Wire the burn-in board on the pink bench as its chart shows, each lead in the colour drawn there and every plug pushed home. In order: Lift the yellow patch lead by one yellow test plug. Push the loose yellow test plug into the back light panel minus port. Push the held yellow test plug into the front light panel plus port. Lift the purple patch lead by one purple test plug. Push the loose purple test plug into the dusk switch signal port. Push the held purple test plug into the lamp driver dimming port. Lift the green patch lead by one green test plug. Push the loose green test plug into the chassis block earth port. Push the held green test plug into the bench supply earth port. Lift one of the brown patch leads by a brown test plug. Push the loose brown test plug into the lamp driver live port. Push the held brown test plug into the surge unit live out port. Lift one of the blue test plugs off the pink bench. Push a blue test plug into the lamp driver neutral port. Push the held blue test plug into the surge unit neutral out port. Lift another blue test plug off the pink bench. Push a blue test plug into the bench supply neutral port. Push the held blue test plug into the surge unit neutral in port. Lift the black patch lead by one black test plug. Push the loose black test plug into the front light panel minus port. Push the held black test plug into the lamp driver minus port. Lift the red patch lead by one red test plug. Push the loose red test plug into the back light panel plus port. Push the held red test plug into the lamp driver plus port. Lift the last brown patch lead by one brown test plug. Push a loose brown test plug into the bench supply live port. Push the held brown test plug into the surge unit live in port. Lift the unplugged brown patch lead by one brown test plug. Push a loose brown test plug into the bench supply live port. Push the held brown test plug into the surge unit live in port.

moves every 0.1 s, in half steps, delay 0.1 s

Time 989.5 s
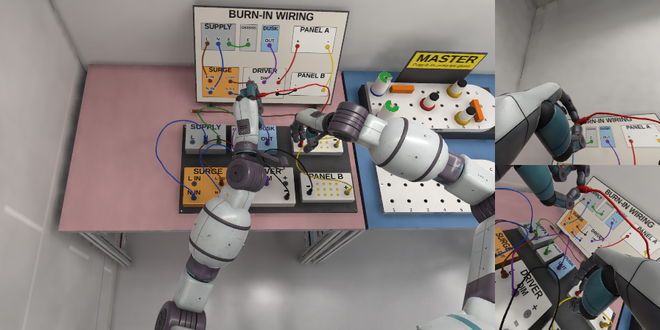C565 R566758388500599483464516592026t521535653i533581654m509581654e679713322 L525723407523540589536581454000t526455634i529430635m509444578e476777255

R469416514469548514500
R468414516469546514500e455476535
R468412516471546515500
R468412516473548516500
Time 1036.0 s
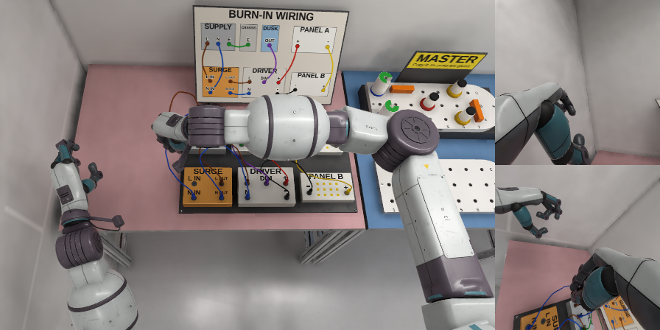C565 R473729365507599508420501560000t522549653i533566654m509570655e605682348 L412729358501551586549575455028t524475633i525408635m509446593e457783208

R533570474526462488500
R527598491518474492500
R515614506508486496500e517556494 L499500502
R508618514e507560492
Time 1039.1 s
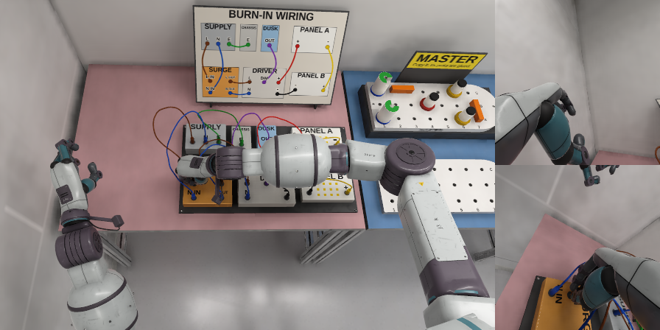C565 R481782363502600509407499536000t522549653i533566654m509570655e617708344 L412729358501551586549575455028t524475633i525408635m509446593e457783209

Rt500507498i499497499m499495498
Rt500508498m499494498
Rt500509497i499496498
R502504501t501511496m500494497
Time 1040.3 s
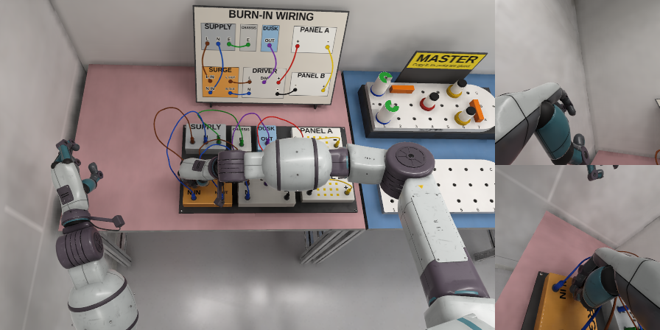C565 R482787363502600509407499536000t521555651i533560652m508564652e618711343 L412729358501551586549575455028t524475633i525408635m509446593e457783209

hold
R497510501m500496499
hold
hold
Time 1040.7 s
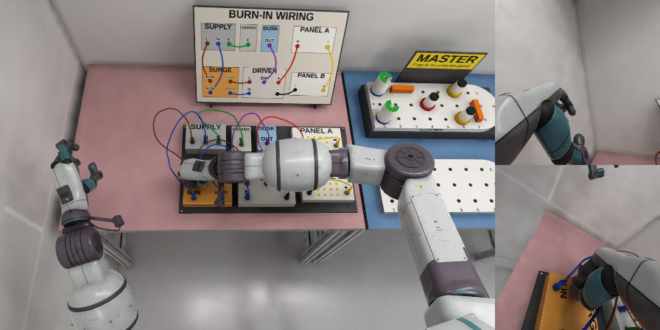C565 R482787363502600509407499536000t520555651i533560652m508564652e618712343 L412729358501551586549575455028t524475633i525408635m509446593e457783209

R498508499t503511496
R498506499t503504498i500503501m500501500
R500504500t503491501i500512502m500510501
Rt502482502i502515502m501515502
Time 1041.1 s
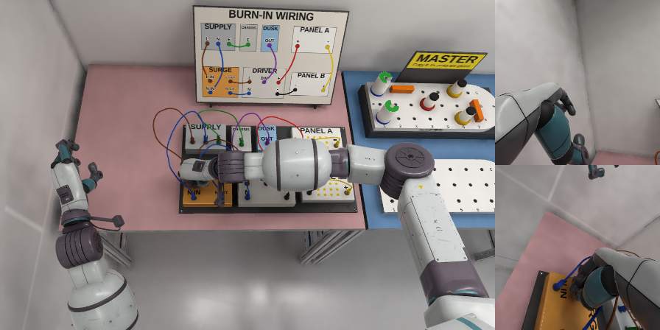C565 R482787363502600509407499536000t520555651i533561652m508564652e618712343 L412729358501551586549575455028t524475633i525408635m509446593e457783209

R499502502t500482503i501513502m501516503
R497500503i501516503m501514503
R495496502t500494501i501520503m501510502
R494496504t500495500i501520503m501506501
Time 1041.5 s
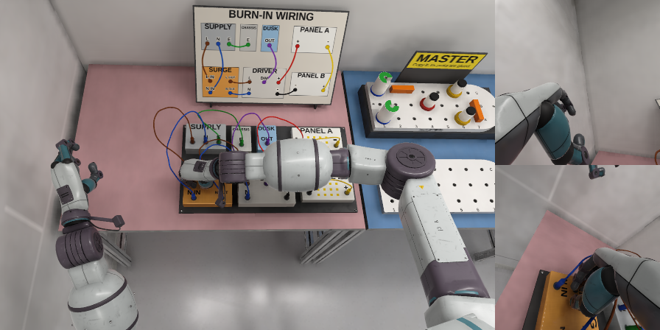C565 R483787363502600509407499536015t521538653i533569652m509580654e619712343 L412729358500551586549575455028t524475633i525408635m509446593e457783209

R497498503t500498500i500512501m500501500
Rt500500499i499498500m500497500
Rt500501500i500493500m500496500
Rm500497499
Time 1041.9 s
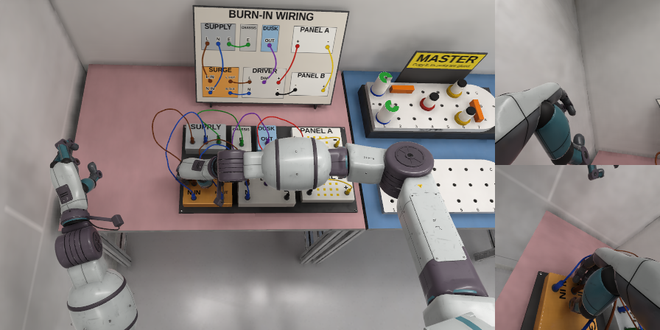C565 R482787363502600509407499536031t522535653i534588655m509584655e618711343 L412729358501551586549575455028t524475633i525408635m509446593e457783209

R500500500i500496499
hold
Ri500499500
hold
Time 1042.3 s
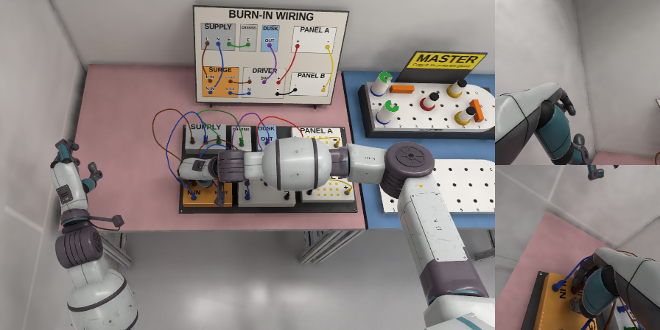C565 R482786363502600509407499536025t522535653i534580654m509581654e618711343 L412729358501551586549575455028t524475633i525408635m509446593e457783209

R501500498503500499500
R497498497513500494500
R494498493525500490500
R490496492535500485500e464488504
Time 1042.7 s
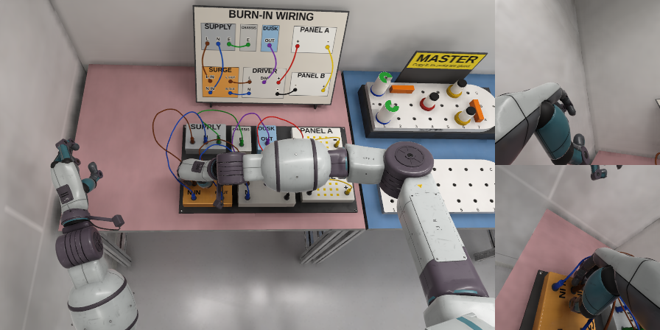C565 R482786363505599514407499536025t521535653i534580655m509581654e617711343 L412729358500551586549575455028t524475633i525408635m509446593e457783209

R490494492543500482500
R489490494540500483500
R493496495532502488500t500502500i500498500m500499500
R497498497517500494500t500505500i500494500m500496500
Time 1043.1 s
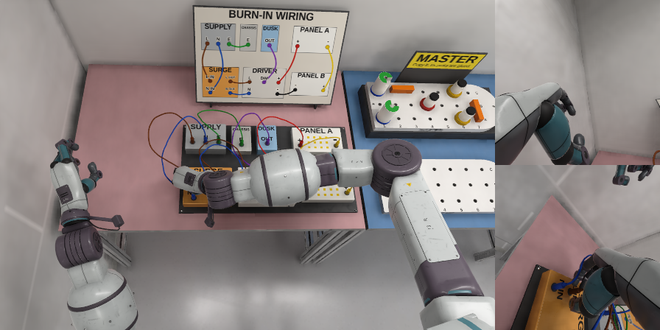C565 R481784363515591540407500536025t521535653i534580655m509581654e610709344 L412729358500551586549575455028t524475633i525408635m509446593e457782209

Rt500505500
Rt500505500i500494500m500496501
Rt500505500i500494500m500496501
Rt500505500i500494500m500495500
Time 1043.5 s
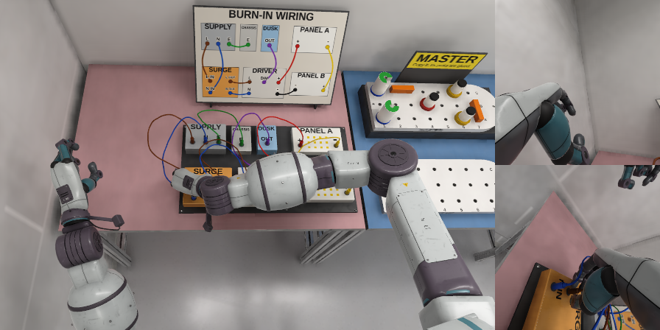C565 R481784363516588544407500536013t522541653i534573655m509576655e608709344 L412729358501551586549575455028t524475633i525408635m509446593e457782209

Rt500505500i499499500m500494500
Rt500505500m500494500
Rt500502500m500497500
Rt500509497i499491498m499495497
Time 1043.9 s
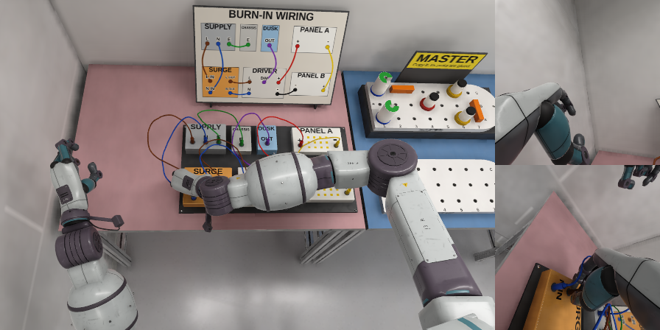C565 R481784363516588544407500536005t522546654i533572655m510571656e607709344 L412729358501551586549575455028t524475633i525408635m509446593e457782209

Rt501517494i499487496m499491495
Rt501518493i498487496
Rm499492496
hold
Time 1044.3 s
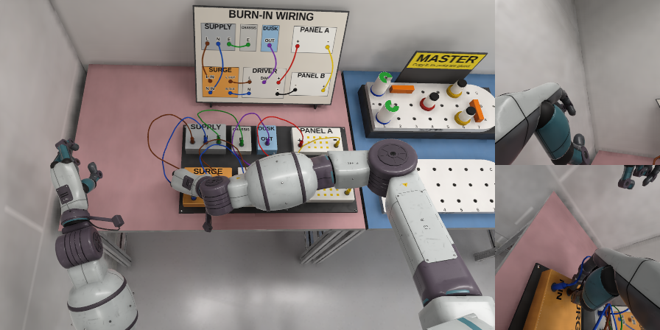C565 R481784363516588544407500536000t522548653i534568655m509569654e607709344 L412729358501551586549575455028t524475633i525408635m509446593e457783209

Rt502517494m499491496
Rt502518494i497489496
Rt502520492i497487495m500491495
Rt502523491i497486495m500490495
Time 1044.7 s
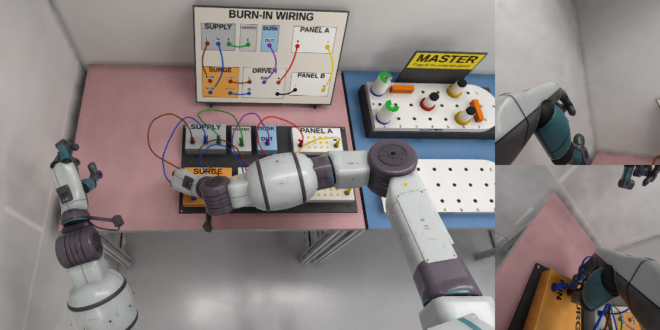C565 R481784363516588544407500536000t522548653i534569655m508568654e607709344 L412729358501551586549575455028t524475633i525408635m509446593e457782209

R502502501
R501508503
R501516503t502523491i496486494
R503522503
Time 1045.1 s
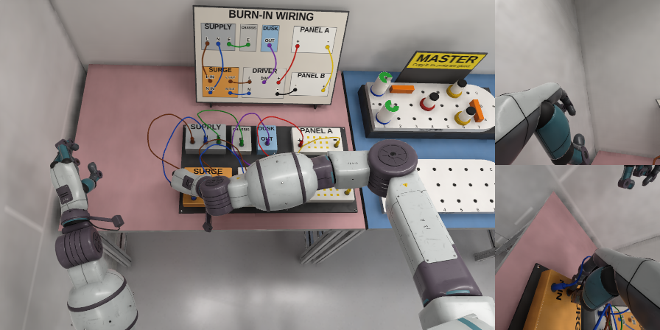C565 R480784363516588544407499536000t522549653i535568655m509568654e608709344 L412729358501551586549575455028t524475633i525408635m509446593e457782209

R505526504
R504526506
hold
hold
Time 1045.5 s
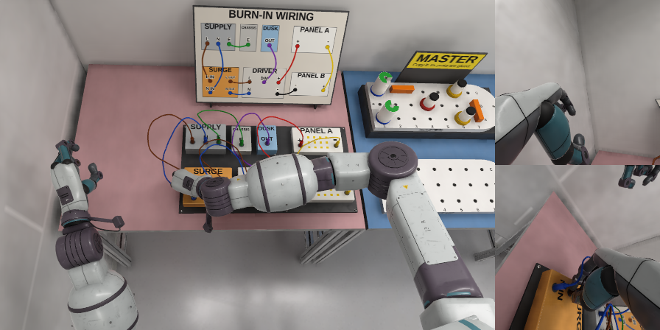C565 R480785363515588544407499536000t521549653i534567655m509568654e607710343 L412729358501551586549575455028t524475633i525408635m509446593e457782208

hold
hold
R504520506i497487495
R504516506t503515494i498493497m499495497
R503512503t501499499i500506500m500505500
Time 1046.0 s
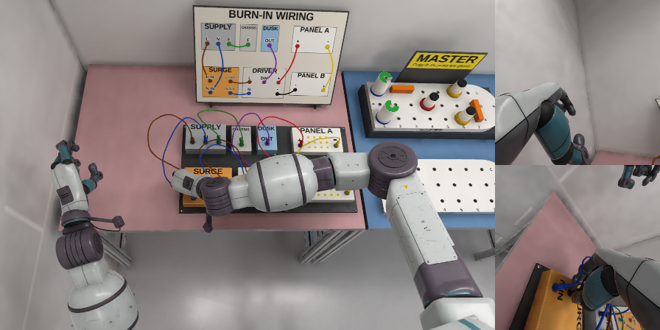C565 R480785363516588544407499536000t521548653i534567655m509568653e608710343 L412729358501551586549575455028t524475633i525408635m509446593e457783208

R501508503t501488501i501511500m500511501e495492502
R500502500t501487501m501513502
R498492499t500489501i500511500m500509501
R499492497501500498500t500496500i499506500m500503500
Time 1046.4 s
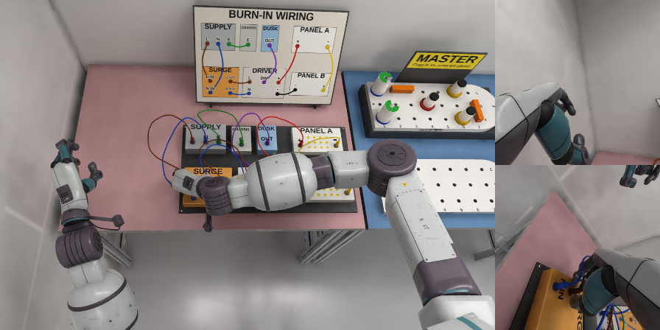C565 R481785363516588544407500536021t522537653i535577654m509580655e607710344 L412729358501551586549575455028t524475633i525408635m509446593e457783209

R499492497i499502500
Rm500499500
hold
Ri500499500
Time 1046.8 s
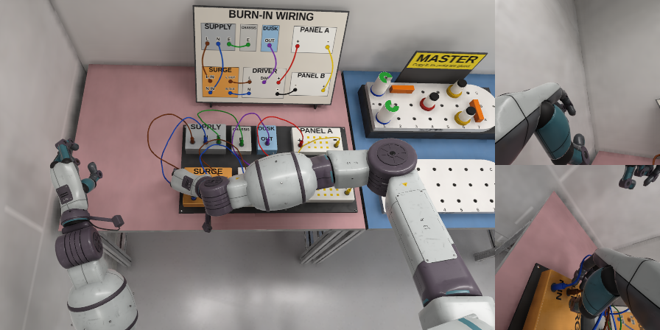C565 R480784363517588544407500536025t522535653i534581654m509581654e607709344 L412729358500551586549575455028t524475633i525408635m509446593e457783209

hold
hold
hold
hold
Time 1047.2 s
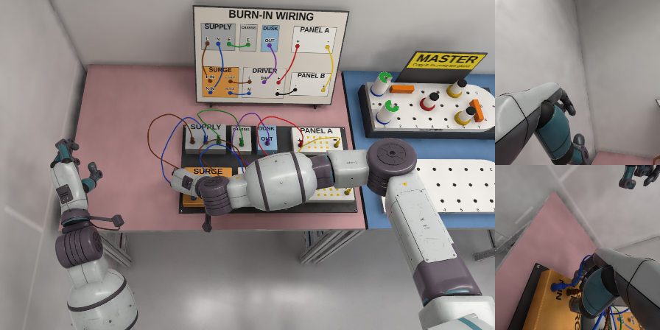C565 R480784363517588544407500536025t522535653i534580654m509580654e607708344 L412729358501551586549575455028t524475633i525408635m509446593e457783209

R501504498
hold
hold
hold
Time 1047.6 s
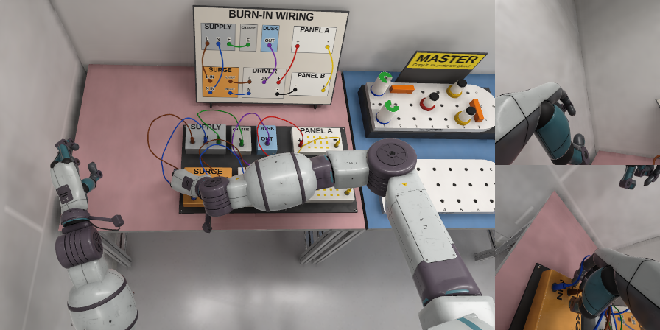C565 R481784362517588544407500536025t522535653i534580654m509580654e607709344 L412729358501551586549575455028t524475633i525408635m509446593e457783209

hold
hold
hold
hold
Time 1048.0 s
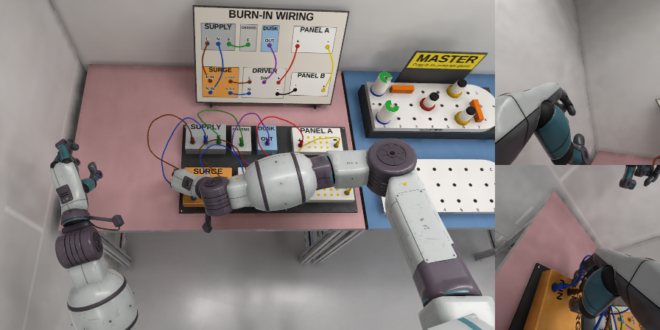C565 R481784362517588544407500536025t522535653i534580654m509580654e607709344 L412729358501551586549575455028t524475633i525408635m509446593e457783209

R501480498
R503456497
R506428496
R507410492500502500500e510448512
R507388488498504499500e505434515
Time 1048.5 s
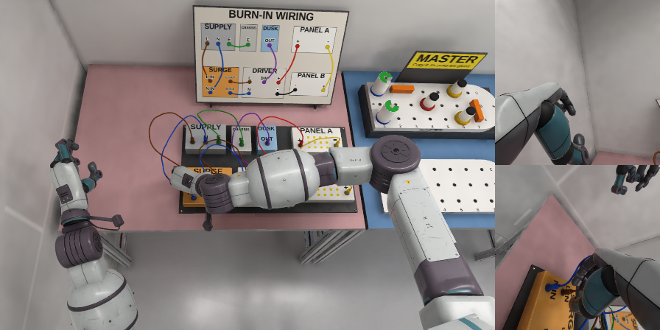C565 R481776362517588544407500536025t522535653i534580654m509580655e608705345 L412729358501551586549575455028t524475633i525408635m509446593e457783209

R507372481498504499500e503424514
R513366477498504499500e507424511
R524366477499506497500e514424509
R554378482497506497500e540430506
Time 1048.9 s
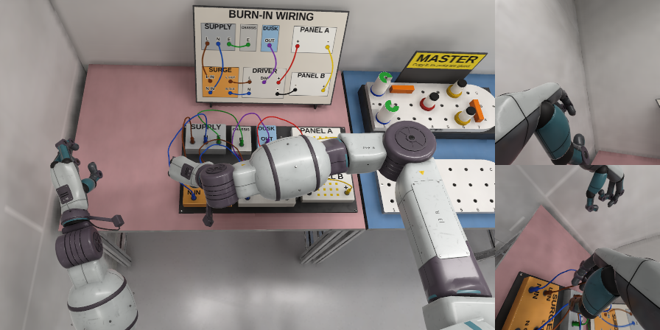C565 R483752359517588544407500538025t522535653i534580654m509580655e610691348 L412729358501551586549575455028t524475633i525408635m509446593e457783209

R584400486496506499500t500498500i499503501m500502500e571440503
R615428496498506499500t500495500i499506500m500506499e603458498
R632450500498506499500t500492500i500509500m500506497e621470489
R641470499498506499500t500490500i500511500m500508497e634482479
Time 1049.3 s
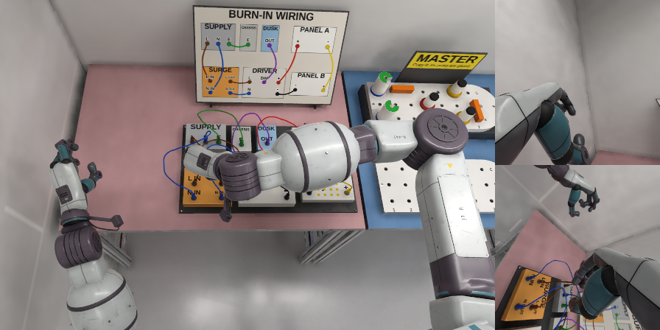C565 R498732356520589542409501541032t522533653i533583655m509588656e623680348 L411729358501551586549575455028t524475633i525408635m509446593e457783209

R641476499498506499500t500490500i500513500m499504496e637486470
R643472495500506500500i500511500m498495496e639486460
R641468493i500507499m497484496e642486450
R636464489505504504500i500501500m496472496e636486444
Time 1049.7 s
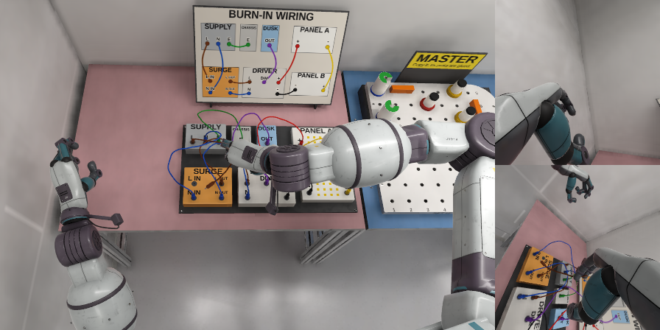C565 R526730358524590537411505545067t521522653i533598655m512620655e650677343 L411730359501551586549575455028t524475633i525408635m509446593e457783209

R626460487506504507500t500499500i500497500m495464495e626488438
R602462483i500496500m495458494e603494442
R575464483510504512500m494452493e581498453
R549472482m494446491
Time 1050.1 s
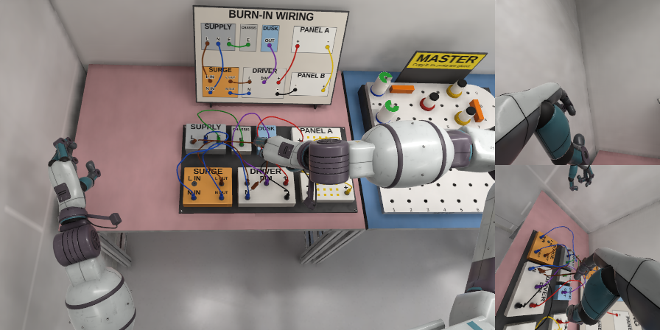C565 R547728359528590535412510546073t521520653i533597654m513630654e671675334 L410729360501551586549575455028t524475633i525408635m509446593e457782209

Rm498460489
Ri500501501m500483495
Rm500495500
Rm500505504
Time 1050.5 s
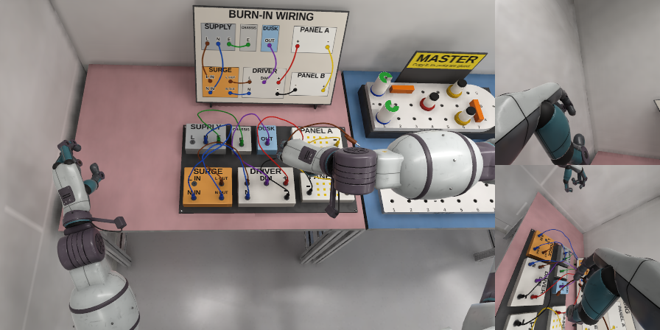C565 R555723355524589538412503548043t522520653i533596654m507571643e678675329 L413728357501551586548575455028t524475633i525408635m509446593e458783208

Rm501510506
Rm501514507
Rm501515506
Rm501515505
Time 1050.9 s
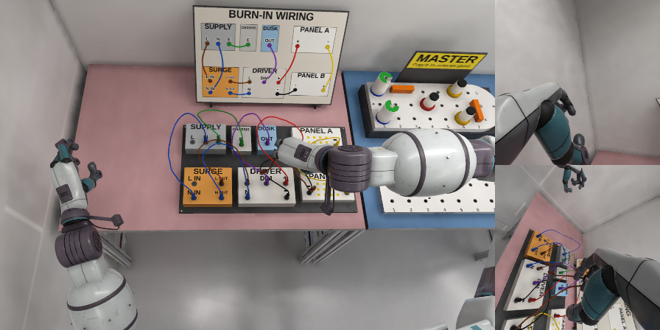C565 R553724357524589538412503548047t522520653i534597655m508579649e678675330 L411729358501551586549575455028t524475633i525408635m509446593e457783209

Ri500499499m501513503
Rm501510502
Rm501508501
Ri500499500m501505501
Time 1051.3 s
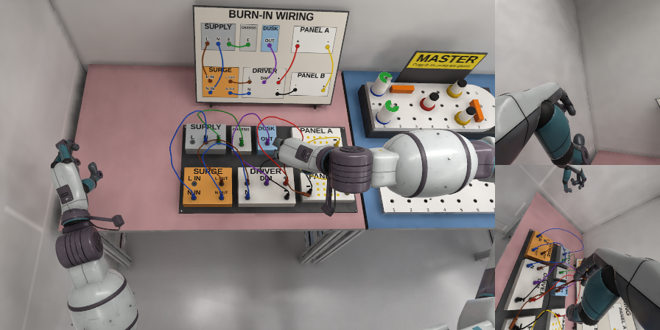C565 R553724357523589538412503548055t522520653i534596654m509595654e678675330 L412730358501551586549575455028t524475633i525408635m509446593e457783209

hold
Ri499499500
Ri499499500m501500500
Ri499499500m500499500
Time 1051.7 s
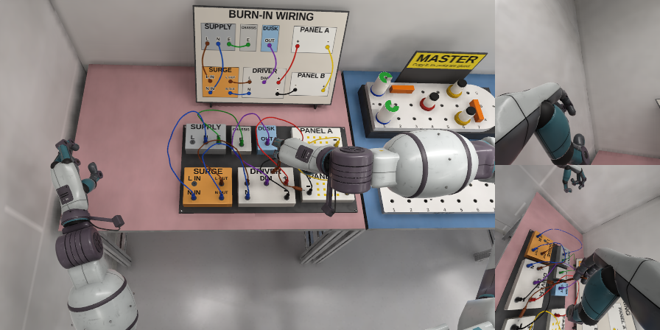C565 R553724357523589538412503548057t522520653i534596654m509599655e678675330 L412729358501551586549575455028t524475633i525408635m509446593e457783209

Rm500498500
hold
Rm500498500
hold
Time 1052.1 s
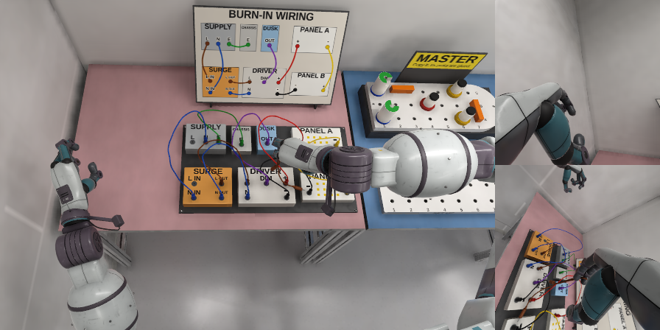C565 R553724357523589538412503548056t522520653i534595654m509597655e678675330 L412729358501551586549575455028t524475633i525408635m509446593e457783209

hold
hold
Rm500500499
hold
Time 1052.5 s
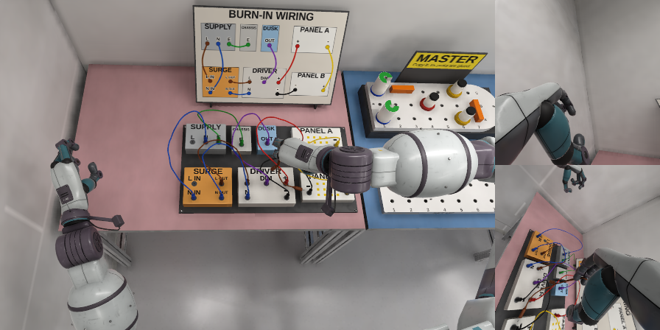C565 R553724357523589538412503548055t522520653i534595654m509596655e678675330 L412729358501551586549575455028t524475633i525408635m509446593e457783209

hold
hold
hold
hold
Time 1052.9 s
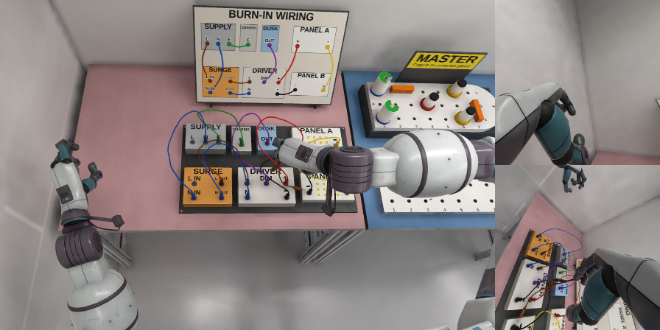C565 R553724357523589538412503548055t522520653i533595654m509596654e678675330 L412729358501551586549575455028t524475633i525408635m509446593e457783209

R500480500499502508500m499500501 L498506482494496498500
R501458503496502516500i500501500 L496516464487490495500
R504438501496504522500 L497522445482484491500
R504430501497504526500 L497524439478482490500
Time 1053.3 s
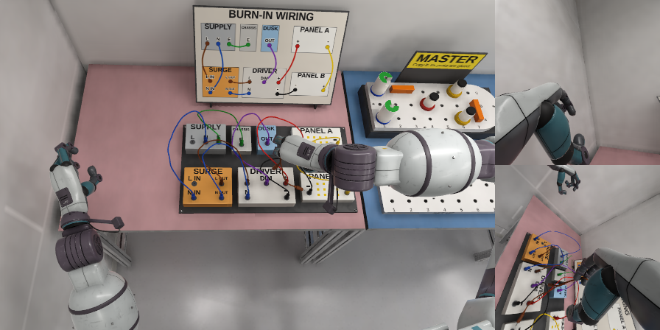C565 R553720357519591537412499548055t522520653i533595654m508596655e680675329 L411731355499555584551572453028t524475633i525408635m509446593e460784208

R504426501495504530500e542486468 L496528437474482490500
R503426503493504530500m501501500e542486468 L492530435474482490500
R502426505493504530500e537488469 L490530434474480490500
R500428504495504530500e534494472 L492532435474480490500
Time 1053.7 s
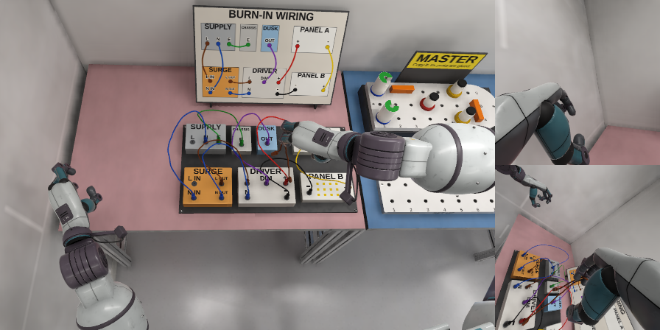C565 R553706357502594534416484551055t521520653i534596654m508595655e688672323 L410737342494567574562561450028t524475633i525408635m509446593e467787205

R501426503495504530500 L493530438474480490500
R504428501493504530500i500499501 L493532438474480488500
R503426503495504530500 L495532438473480488500
R503430503495504530500i500499500 L495536438472480490500
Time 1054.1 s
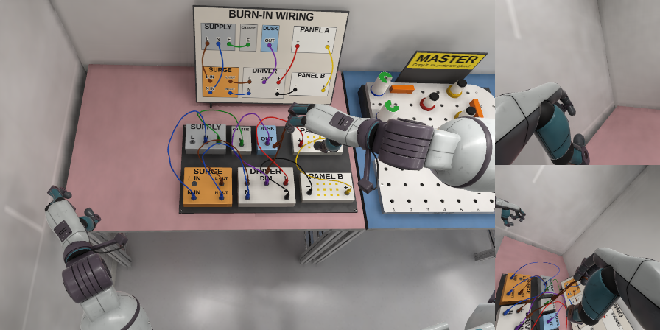C565 R552691357484594530422469554056t522520653i534596655m509596655e694671318 L408744328490579560573547450028t524475633i525408635m509446593e471789203

R501442503495504526500 L496540441472482490500
R499456502498504518500 L497544445472482490500
R499474502498502510500 L498548448472480490500
L499550451472480490500t500498500i500502500
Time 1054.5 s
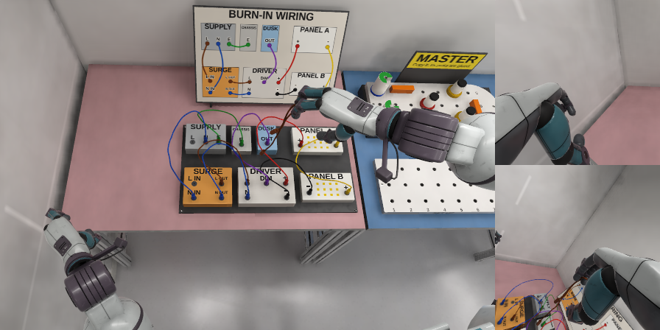C565 R552678358468591528430458558055t521520653i534595655m509596655e698671314 L408753315490589544582532453028t524475633i525408635m509446593e472789201

L501552451473480488500t500495500i501505500
Ri500501500 L502554454474480490500t500492500i501508500
L503556456474482490500t500490500i501510500
L505558459474482490500t500499499i500502499
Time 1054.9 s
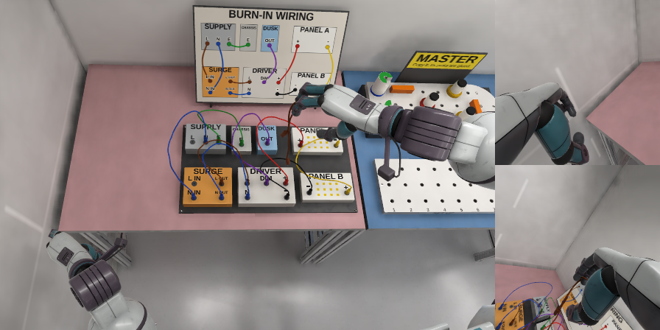C565 R552677358467590528431457558055t522520653i534595655m509596655e698671314 L408764305492596526590518461021t524471633i525413635m509446593e474790200

L505558459473482488500t500504500i500500501e500498496
Rm500500499 L504560461474482490500t500502500i500502500e500498496
Ri500500499 L502548467477484492500t500498501e499498497
L503540475483488494500t500496500
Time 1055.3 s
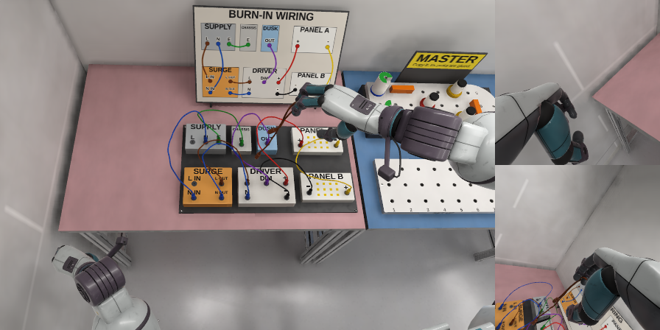C565 R552677358467590528431457558056t522520653i534596655m509596654e698671313 L409776296497600508595505471018t524470633i526417635m509446593e475790198

L500518487491494497500t500496500i500501500
Rm500500501 Lt500499500i500501500
Lt500495498i501506498m500500497
Ri500500501 Lt500499500i500500501m500500501
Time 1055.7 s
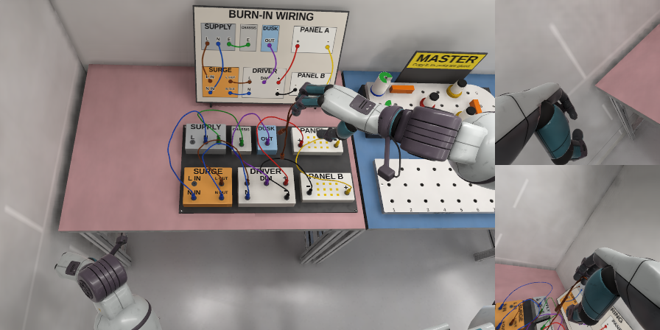C565 R552677358467590528431457558055t522520653i534596654m509596654e698671313 L409781292500600500597500476012t525465633i526420635m509446593e476790198

Lt500499500i500501500m500500501
Li500497501
hold
R500498500
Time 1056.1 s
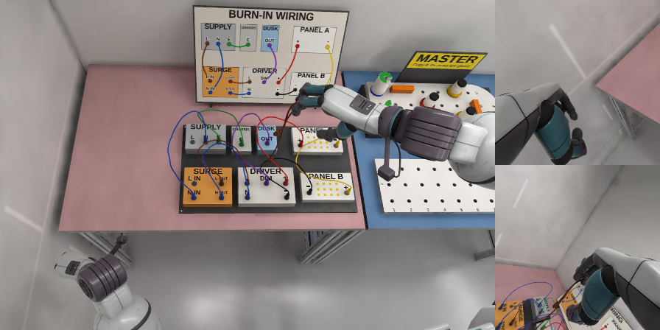C565 R552677358467590528431457558055t522520653i534596655m509596654e698671313 L409781292500600500597500476009t524464633i526422635m509446593e476790198

hold
hold
Ri499500500
Rm500501500
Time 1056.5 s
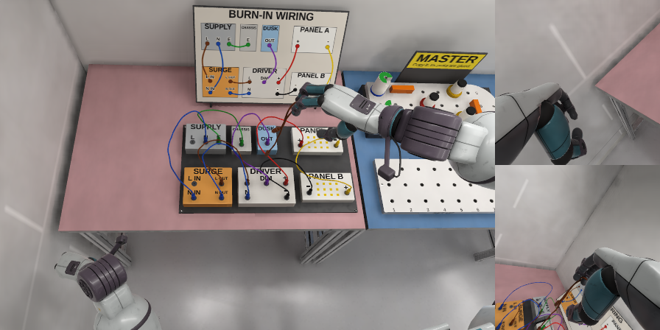C565 R552677358467590528431457558055t522520653i534596655m509596654e698671313 L409781292500600500597500476010t525464633i526420635m509446593e476790198

hold
hold
hold
Ri500500499
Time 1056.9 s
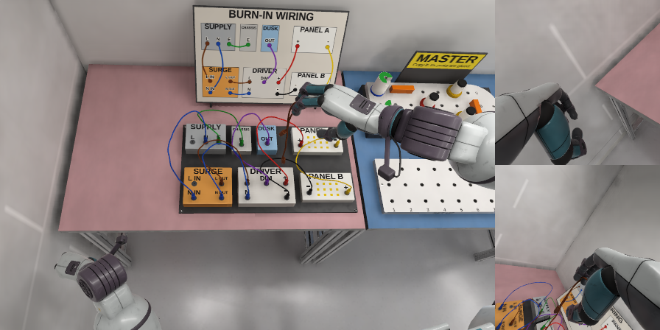C565 R552677358467590528431457558056t522520653i533596655m509596654e698671313 L409781292500600500597500476010t525464633i526420635m509446593e476790198

hold
hold
Ri501500500
hold
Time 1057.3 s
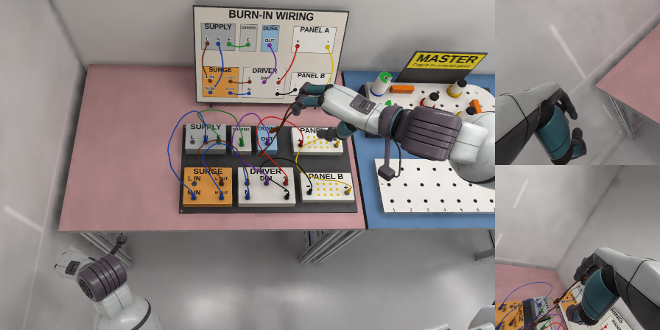C565 R552677358467590528431457558056t522520653i533596654m509596654e698671313 L409781292500600500597500476010t525464633i526420635m509446593e476790198

R489498496
R469496491
R451494484i500500501e461488537
R439494482e450486543
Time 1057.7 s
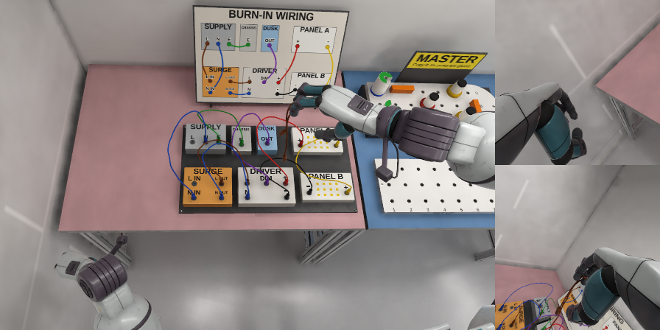C565 R549677357467590528431457558056t522520653i534596654m509596654e696671316 L409781292500600500597500476010t525464633i526420635m509446593e476790198

R436494478e445486546
R434494478i499500500m500499500e438488547 L500500500
R433494479e433488548
R430492481e430488546
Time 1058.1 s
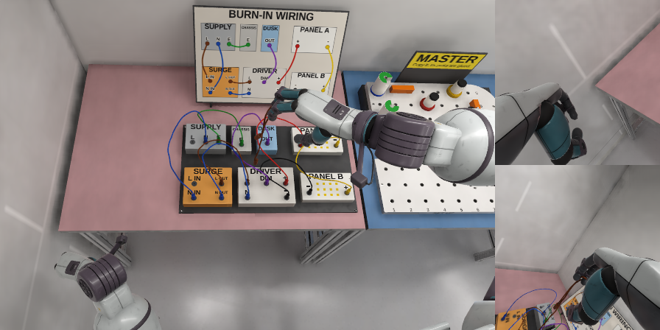C565 R537676353467590528431457558056t521520653i534596655m509596654e685668325 L409781292500600500597500476010t525464633i526420635m509446593e476790198

R427494484e425492547
R425496485m500501500e422490544
R422498486e419488540
R419498489e418488538
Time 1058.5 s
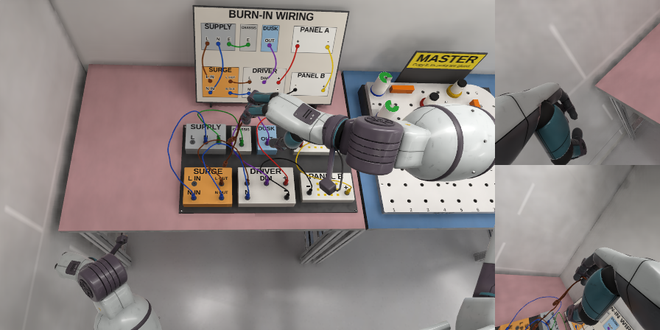C565 R522675350467590527431457558055t521520653i533596655m509595654e669666334 L409781292500600500597500476010t525464633i526420635m509446593e476790198

R418500491e414492536
R415500492i500500499e411492533
R415500494e410492529
R414502496e412494525
